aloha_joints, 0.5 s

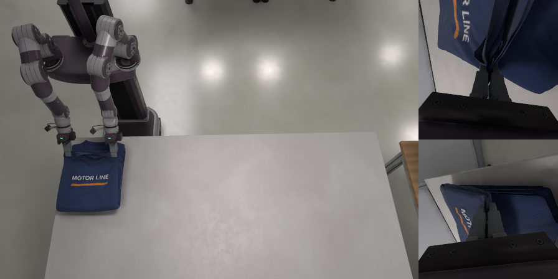R joints -15 27 68 86 -164 40 90, 449 -124 109, 62 -1 -78, -78 0 -63, 8. L joints -17 15 86 70 21 -33 85, 456 110 115, 65 0 -76, -76 1 -65, 9. Torso joints 839. Base. Camera 1150 596 1732, -43 -1 -90, 0 100 -1
[-0.303, 0.266, 1.508, 1.229, 0.359, -0.574, 1.489, 0.10, -0.267, 0.472, 1.184, 1.505, -2.862, 0.695, 1.562, 0.08, 0.839, 0.000, 0.000, 0.000]

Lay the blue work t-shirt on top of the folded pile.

[-0.328, 0.308, 1.458, 1.306, 0.360, -0.639, 1.527, 0.06, -0.273, 0.417, 1.292, 1.463, -2.869, 0.710, 1.578, 0.07, 0.837, 0.000, 0.000, 0.000]
